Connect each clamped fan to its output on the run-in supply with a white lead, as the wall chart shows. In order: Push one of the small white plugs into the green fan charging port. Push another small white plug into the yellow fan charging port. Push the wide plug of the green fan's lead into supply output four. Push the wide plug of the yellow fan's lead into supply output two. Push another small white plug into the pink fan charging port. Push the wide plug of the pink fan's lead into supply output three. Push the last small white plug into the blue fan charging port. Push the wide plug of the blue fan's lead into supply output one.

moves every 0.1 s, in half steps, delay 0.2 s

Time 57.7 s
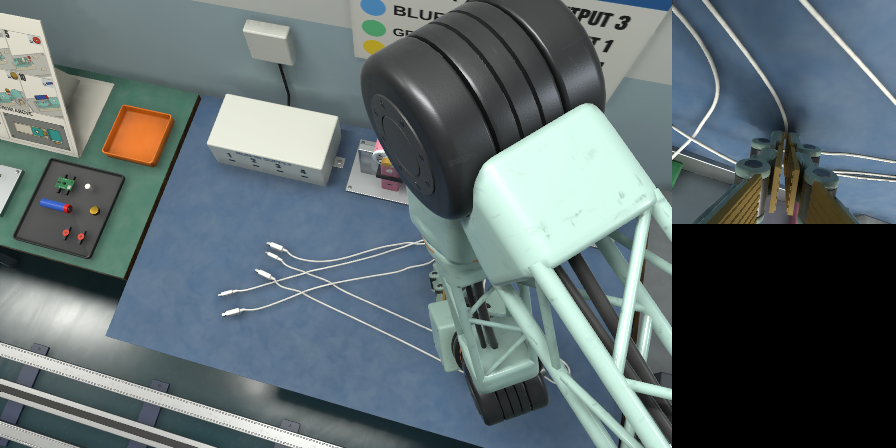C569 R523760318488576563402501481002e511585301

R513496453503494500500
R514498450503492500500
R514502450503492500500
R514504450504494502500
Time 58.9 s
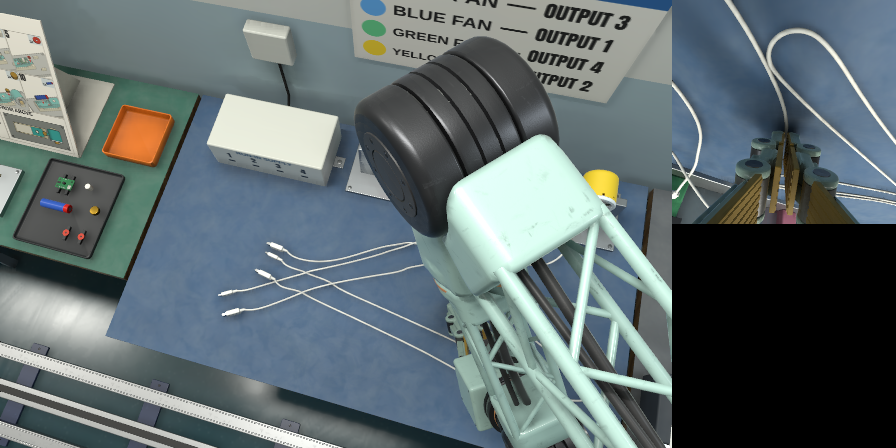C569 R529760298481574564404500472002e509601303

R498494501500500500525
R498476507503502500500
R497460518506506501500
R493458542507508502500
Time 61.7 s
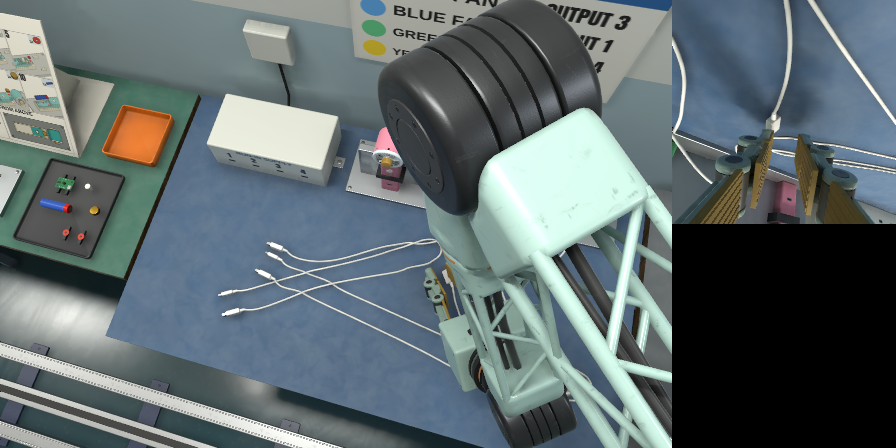C569 R523756315479569569405501470027e515593305

R517506496
R525500490
R520504489
R507508497500500500488
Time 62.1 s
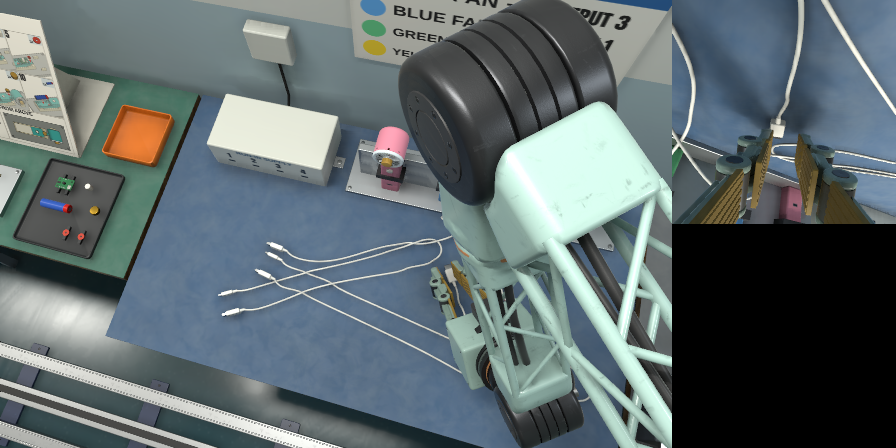C569 R526758315478569569405500470027e518595307

R498508501
R500506503
R501506502
R501506502
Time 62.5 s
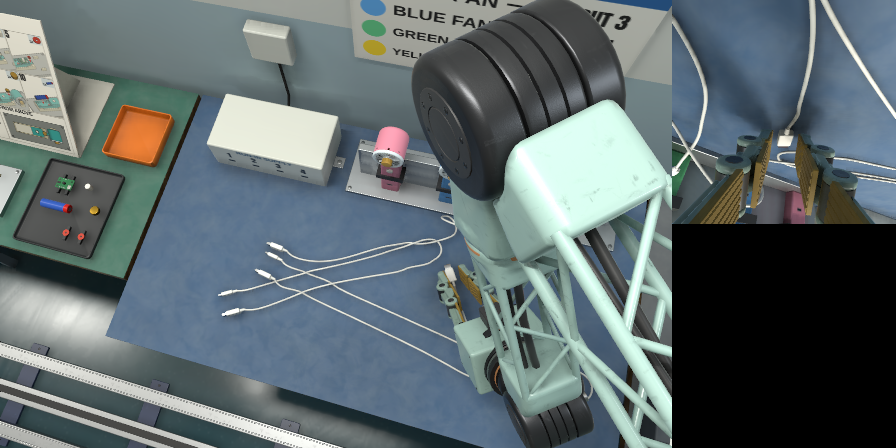C569 R528759314478569569405500470027e520598309

R500506500
R500506500
hold
hold
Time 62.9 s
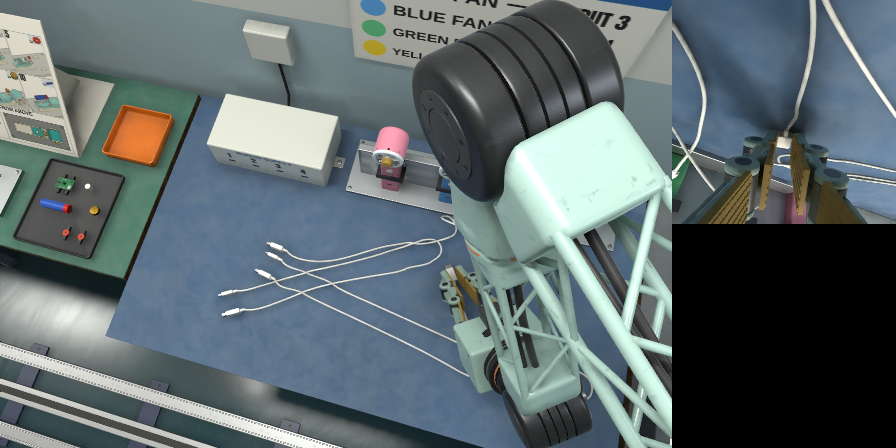C569 R528760314478569569405500470016e520599309

R500502500500500500492
R500502500500500500492
R500502500500500500492
hold
hold
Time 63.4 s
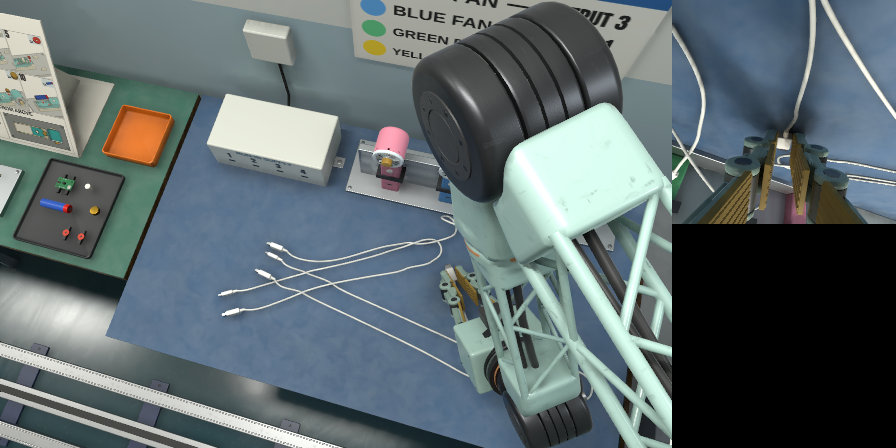C569 R528760314478569569405500470015e520599309

hold
R498470501500506500500
R489440506500512500500
R460436517499518498500
R424454531500520497500
R401478539502522496500
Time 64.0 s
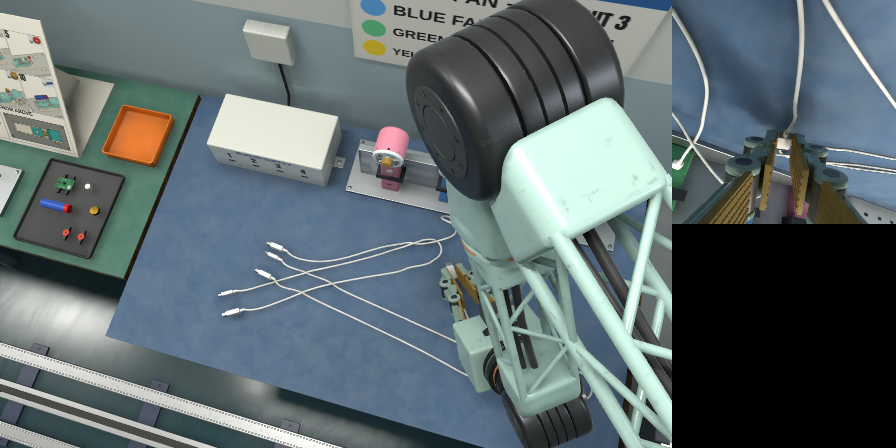C569 R528754314480569570404499473015e518593307

R395492542502522496500
R392500544500522497500
R390502543499520498500
R389498541500520500500
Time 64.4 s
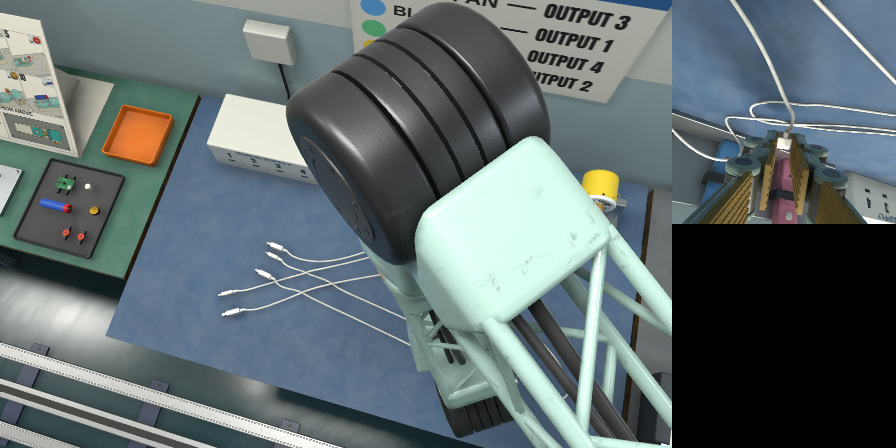C569 R510749322490568572401500486015e498578290

R390500543500518500500
R390500543500518500500
R390500543500516500500
R390500543500516500500
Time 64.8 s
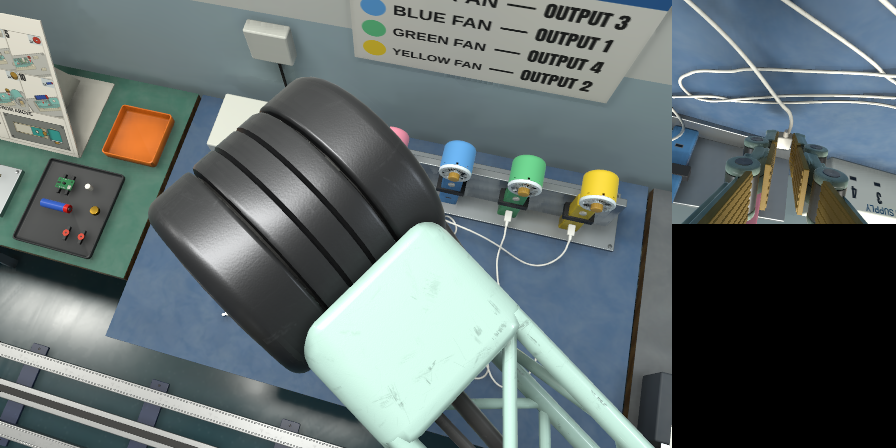C569 R488749332500568573400500500015e483574275

R392502544501516502500
R398506552501518502500
R410508557503516503500
R445514563503514503500
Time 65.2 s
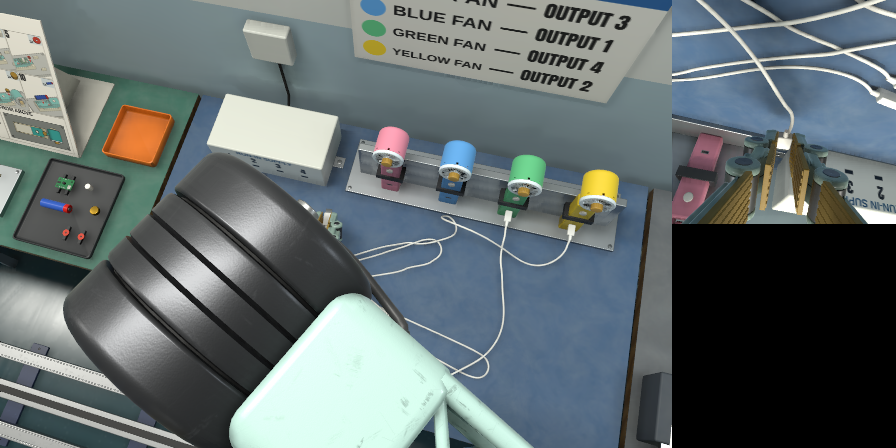C569 R466750341511568572401501514015e473576266

R481516559503510503500
R500510541
hold
hold
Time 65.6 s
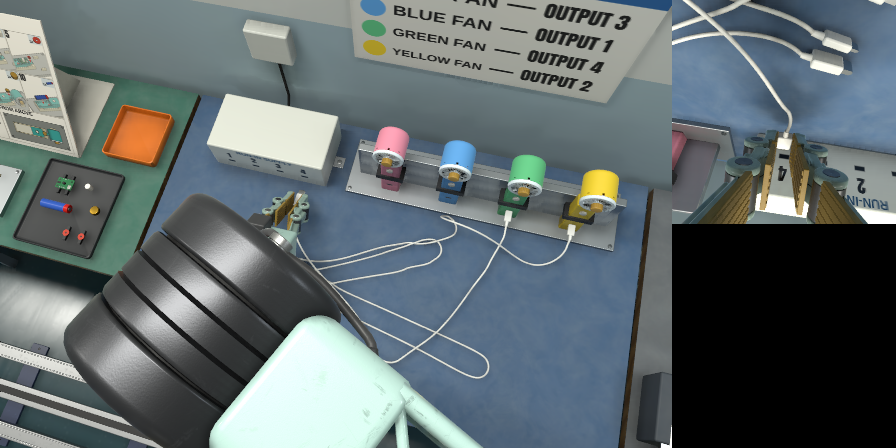C569 R454753353521568570404502527015e470585266

hold
hold
hold
R500500510
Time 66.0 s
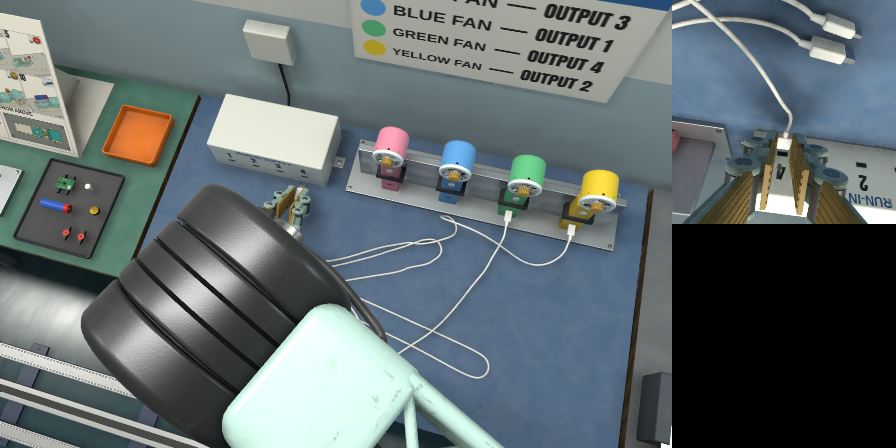C569 R454753355519568571403500525015e471586267

R500502518497500500500
R501502520
R504500515
R502500512
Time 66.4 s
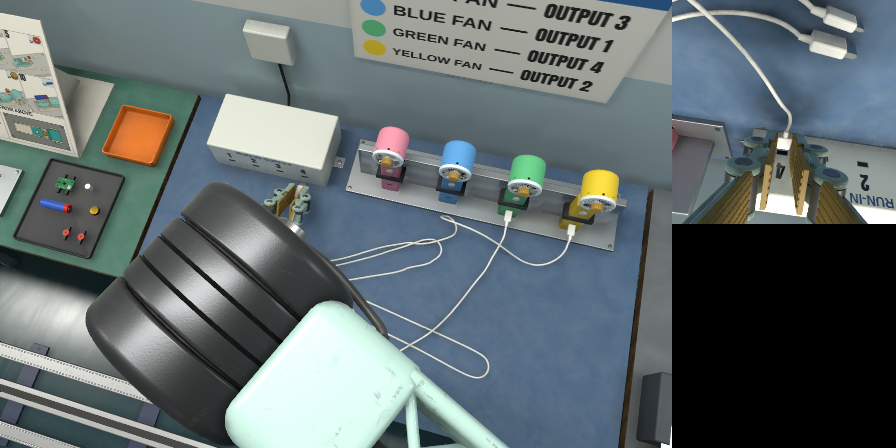C569 R454753357519568571403501526015e472586268

R503500510
R503500510
R503500510
R503500510
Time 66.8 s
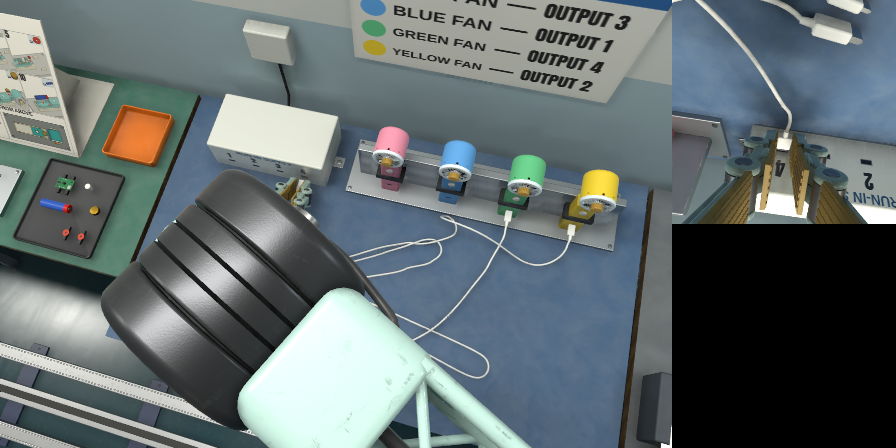C569 R455754359519569570403501526015e473586270

R503500510
hold
hold
hold
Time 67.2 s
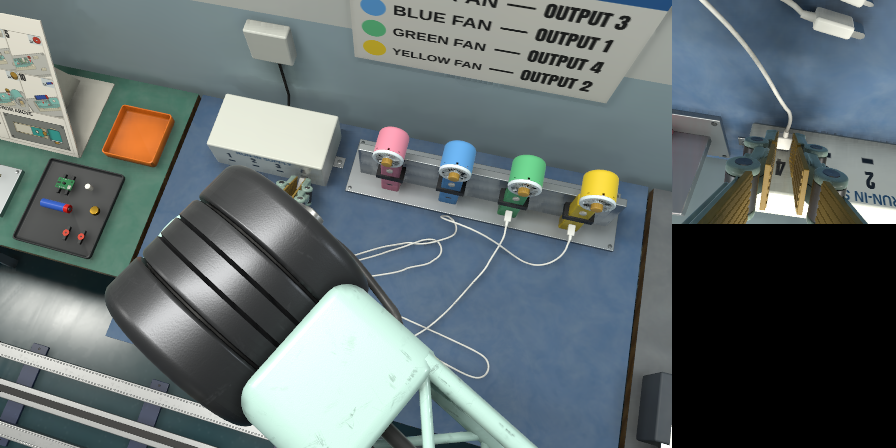C569 R455753360519569570403501525015e474586270

R504500512
R505500516
R505500519
R505500516
hold
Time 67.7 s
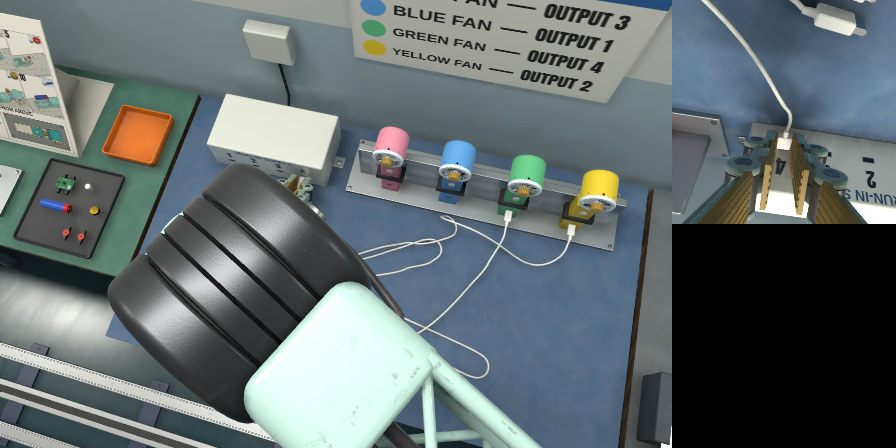C569 R455753361519569570403501525015e474586271

hold
R502500506
R501502502
R500502500
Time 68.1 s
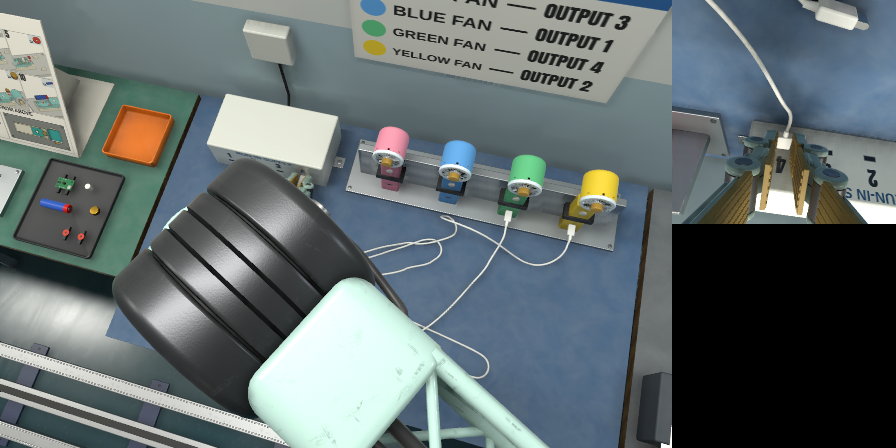C569 R455753362519570569403501525015e475586271

R500500497
hold
R502500499
hold
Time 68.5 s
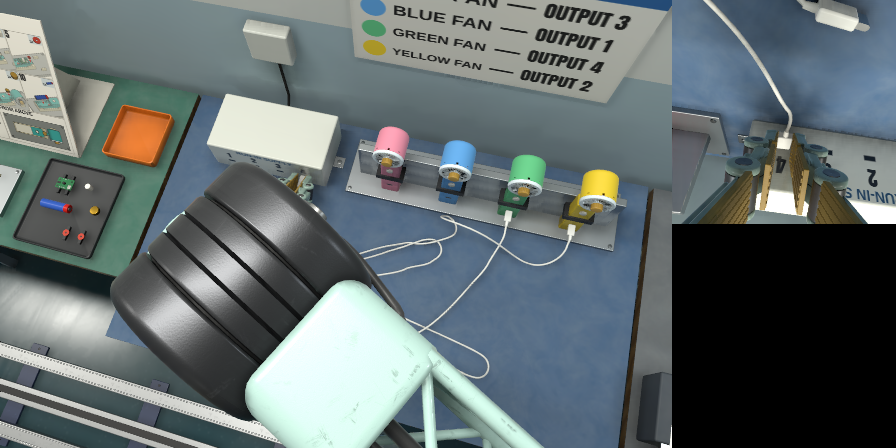C569 R455753362519569570403501526015e474587271

hold
hold
hold
R502500499500500500514
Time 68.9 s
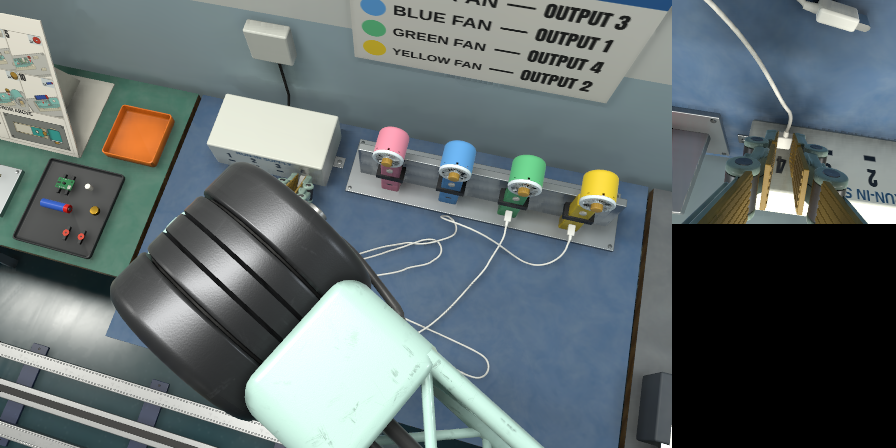C569 R455753361519569570403501525015e474587271

R500500500500500500511
hold
R500500500
R500498500
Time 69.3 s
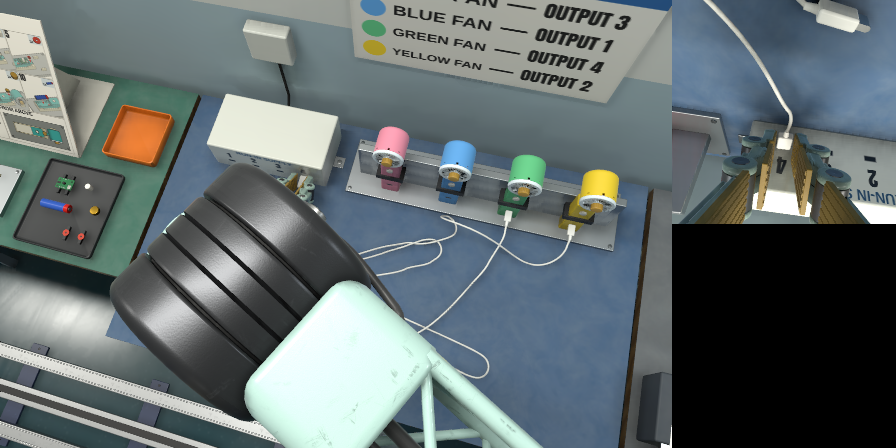C569 R455753361519568570403501525025e474587271

R499492496500490500500
R497486490500480500500
R496478485498472501500
R495476484498466501500
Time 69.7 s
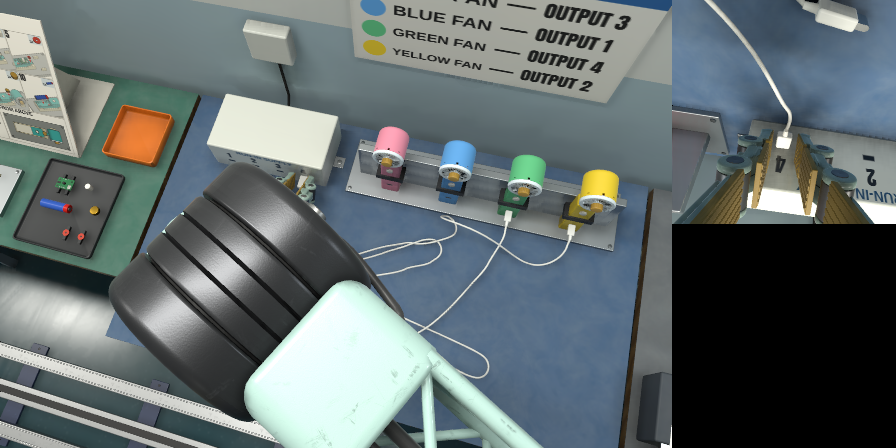C569 R455753361517568571403501523026e474586271

R495476481498462501500
R495480478497462500504
R492484478497462500500
R494486477498462501500
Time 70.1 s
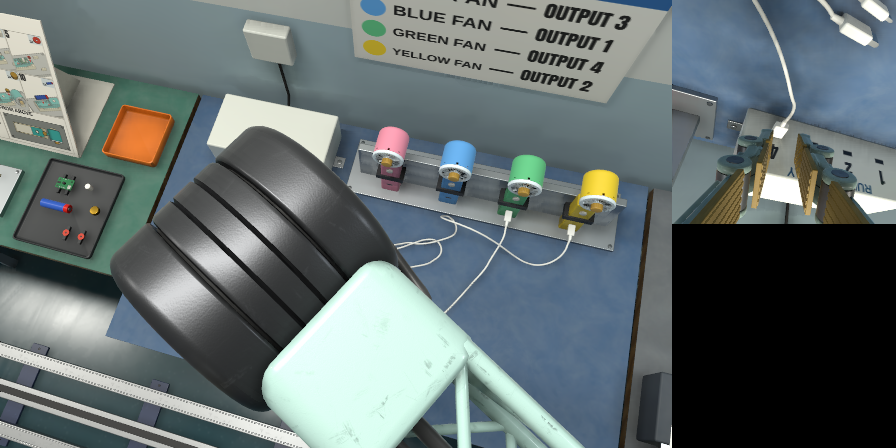C569 R454748358501568573400501500026e479577272

R494490474498462501500
R494492474498462501497
R494498474498462501500
R494504471497460503500
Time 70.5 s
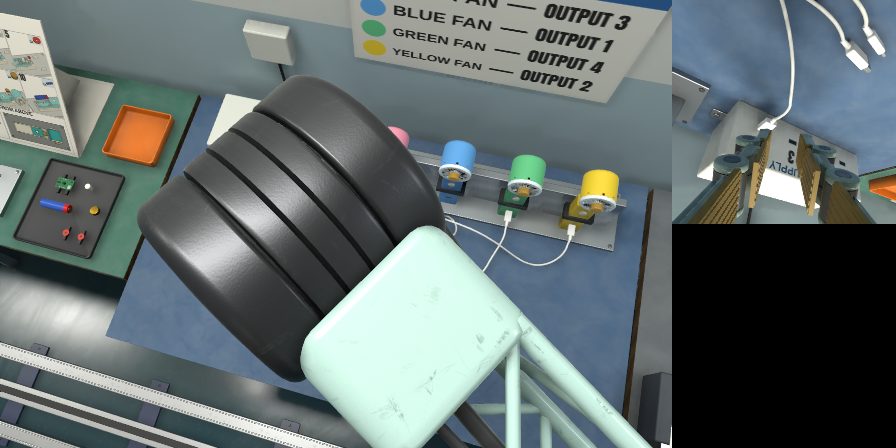C569 R453745352482569570403502474030e485571276

R495506468497460503500
R495506468497460503500
R495508468497460503500
R493510469497460503500
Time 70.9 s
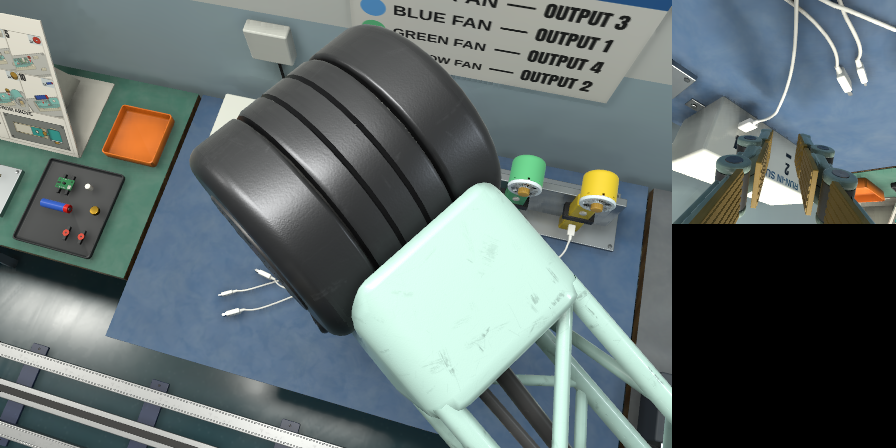C569 R452745346465569563413502450027e492569281

R496514470497460503500
R495514468498460504500
R494516471498458504500
R496514473497460503500
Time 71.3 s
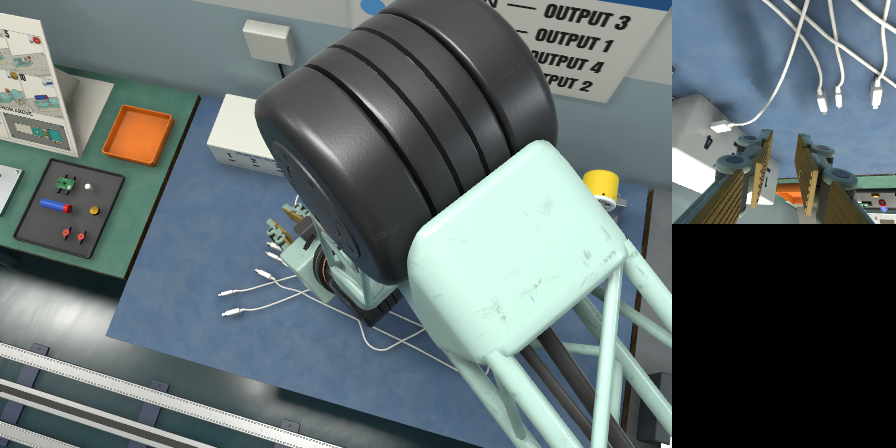C569 R451747340450570552429502429027e499570288

R496512480497466503500
R497510484497474503500
R498506491497484503500
hold
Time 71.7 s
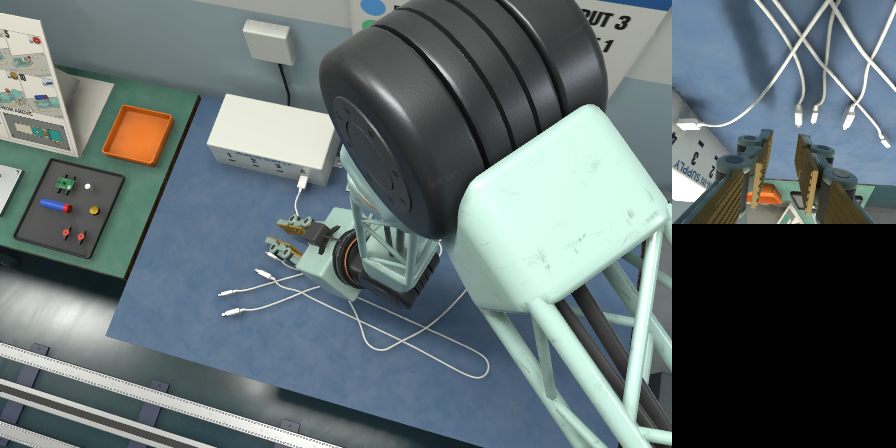C569 R450749334439570537449501414027e507573294

hold
hold
hold
hold
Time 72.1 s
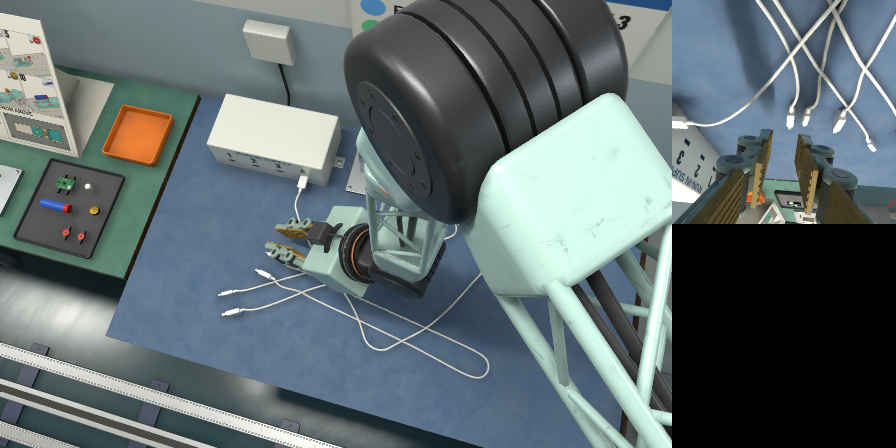C569 R449750333436569532455500411027e509574296

R482514491500492500489
R468526482500486500500
R472534484
R488530492500496500500
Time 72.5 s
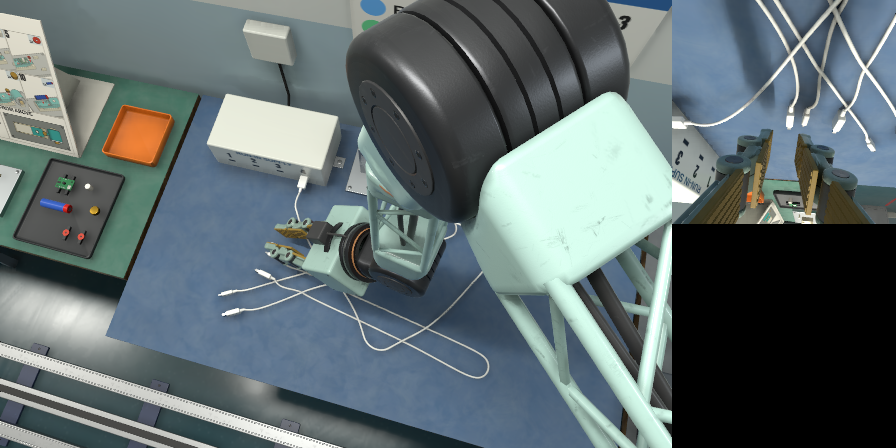C569 R448751332435569531457500410027e509575296

R499516498
hold
hold
hold
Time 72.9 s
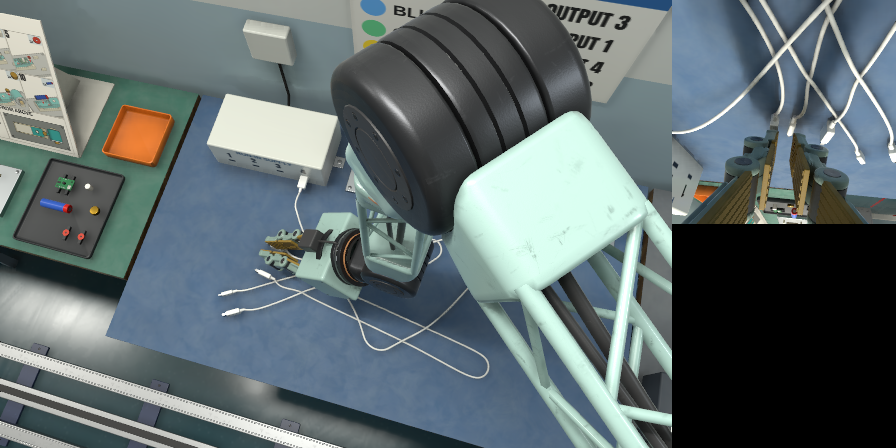C569 R445756330434569528461500408016e507580297

hold
R504502505
R506500511
R507502515
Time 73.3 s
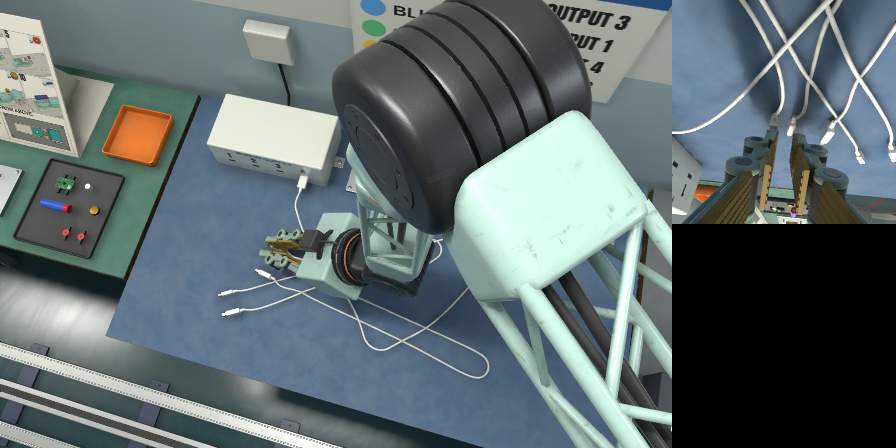C569 R445756330433569528461500408016e507580297

R507502515
R507506515
R507510515
R506510513
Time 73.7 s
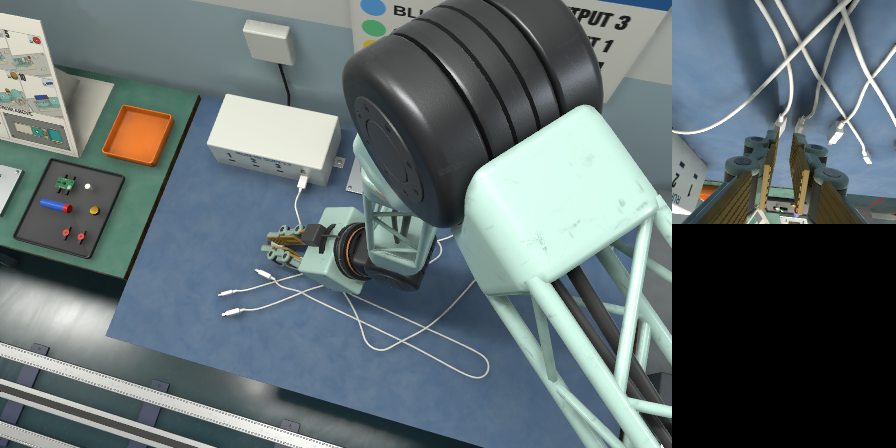C569 R446756333433569528461500408016e509580298

R506508511500500500511
R514502504
R520498502
R516500500
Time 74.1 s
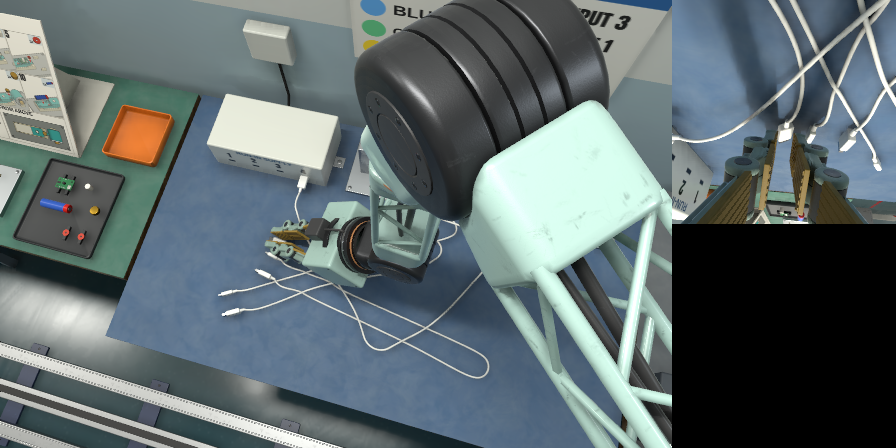C569 R447758335434570528462500408016e511582300

R506508501500500500488
R500510500
R500508503
R500508503
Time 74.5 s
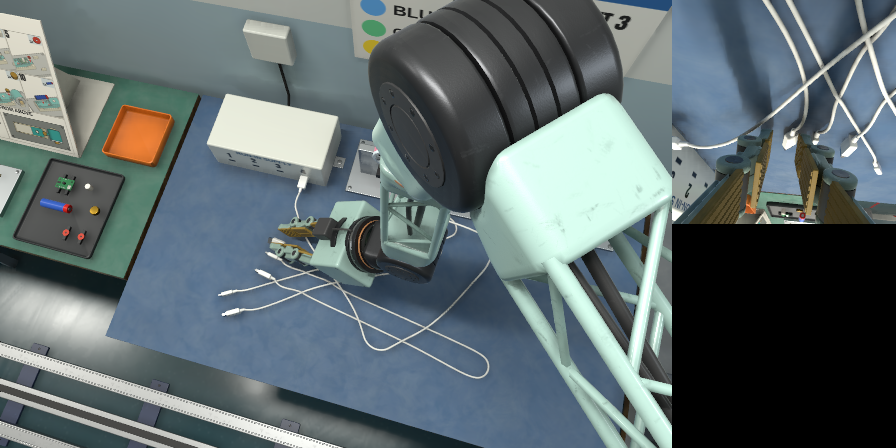C569 R450758336434569528462500408027e513582301

R500510503
R498510501
R498510501502500499485
R498510501
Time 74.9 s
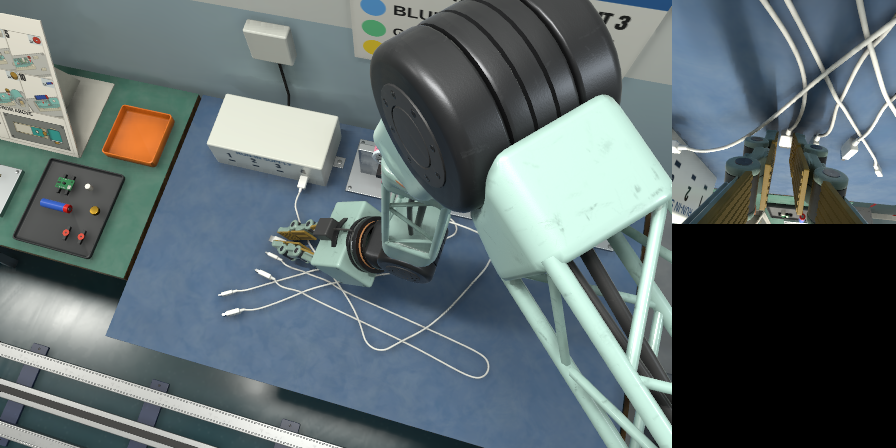C569 R450759336433569527462500408015e513583301

hold
hold
hold
hold
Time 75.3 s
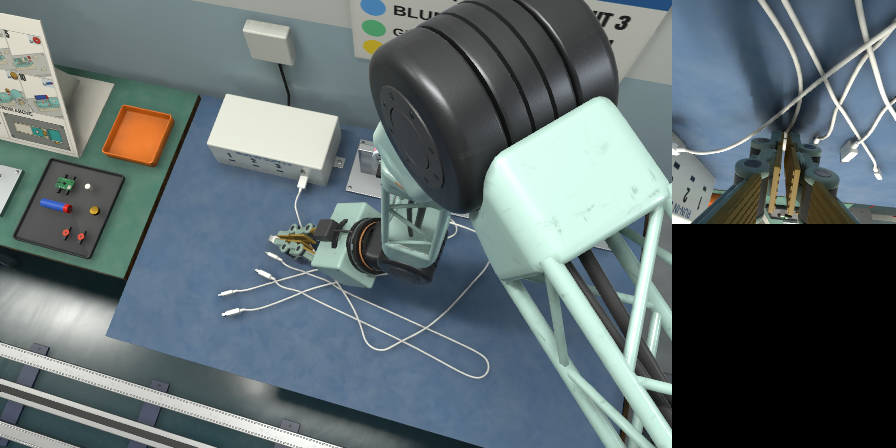C569 R450760335433569528462500408003e513584301

R497506503500502500526
hold
hold
hold
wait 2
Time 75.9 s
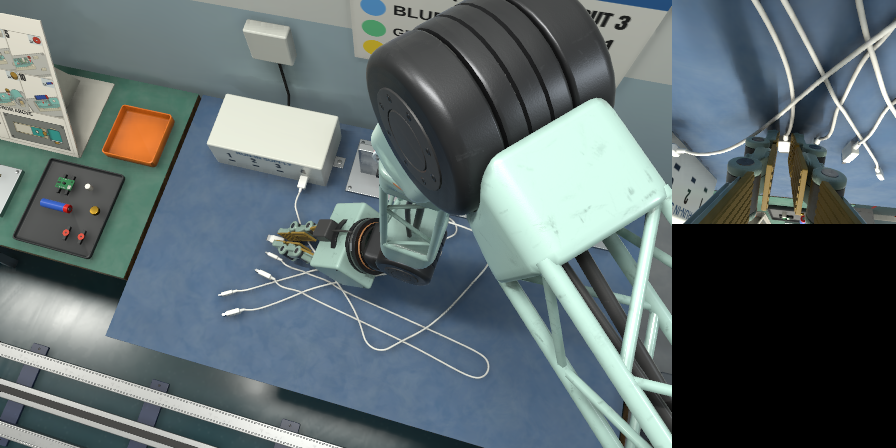C569 R450760336434569528461500408020e512584301

R500492500
R500470500
R502454499500500500495
R502450499
